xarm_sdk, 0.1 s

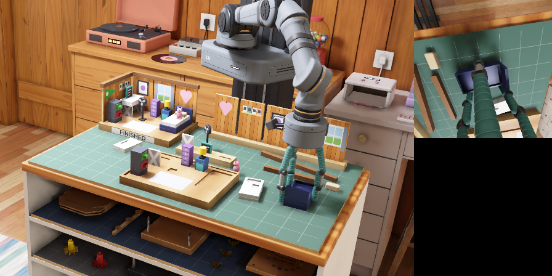R 351 556 28, 0 0 -100, 53 85 0, 82. Base. Camera 1374 1336 681, -62 -68 -38, -76 65 7
arm.set_servo_cartesian([350.7, 556.4, 27.7, 179.9, 0.0, 147.9])
arm.set_gripper_position(543)
base.move(0.0, 0.0, 0.0)

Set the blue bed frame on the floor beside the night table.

arm.set_servo_cartesian([351.0, 556.0, 31.2, 179.9, 0.0, 147.4])
arm.set_gripper_position(499)
base.move(0.0, 0.1, 0.0)
